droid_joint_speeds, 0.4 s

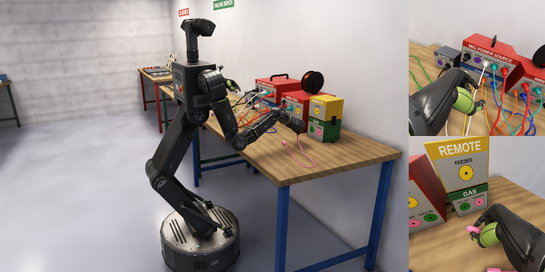R joints 13 14 -8 103 9 -61 65, 566 -197 868, 39 52 -76, 79 -62 -2, 3, tips 16 34 124, 16 60 125, 7 45 63, -10 43 56, -22 42 51. L joints 4 27 33 122 54 -80 45, 457 353 1020, 42 -66 -62, -85 -53 0, 18, tips 15 -23 124, 15 -70 125, 6 -43 74, -10 -40 66, -22 -39 60. Torso joints 449. Base. Camera -480 -1549 1457, 31 89 -34, 94 -35 -5

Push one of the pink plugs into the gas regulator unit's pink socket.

[0.29, -0.10, -0.41, -0.18, -1.14, -0.68, 1.42, 1.00, 0.004, 0.032, -0.020, 0.008, -0.032, -0.023, 0.000, 0.000, 0.000, 0.000, 0.000, 0.000, 0.000, 0.000, 0.000, 0.00, 0.00, 0.00, 0.00, 0.00, 0.00, 0.00, 0.81, 0.000, 0.000, 0.000, 0.000, 0.000, 0.000, 0.000, 0.000, 0.000, 0.000, 0.000, 0.000, 0.000, 0.000, 0.000, 0.000, 0.000, 0.000, 0.000]
